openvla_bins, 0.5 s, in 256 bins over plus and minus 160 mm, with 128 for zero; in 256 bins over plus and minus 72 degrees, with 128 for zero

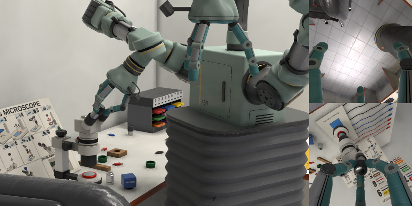R -158 13 1444, -61 73 32, -79 -56 -25, 24, tips 0 -19 146, 18 9 146, -17 10 146. L 112 -67 960, -1 98 21, -50 -19 85, 142, tips 0 82 147, 71 -41 147, -71 -41 147. Base. Camera 638, 2 -98 -21

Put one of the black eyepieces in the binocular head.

124 133 125 139 138 128 16 128 125 129 131 130 130 125 130 130 128 128 128 128 128 128 255 128 128 128 128 128 128 128 128 128 128 128 128
